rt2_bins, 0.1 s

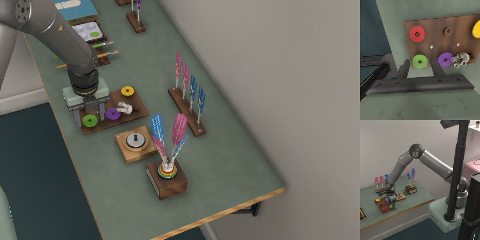R 389 384 851, 0 0 -100, 100 2 0, 55. Camera 222 -488 1873, 30 58 -76, 92 -40 5

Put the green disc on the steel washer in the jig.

0 128 128 128 128 128 128 221
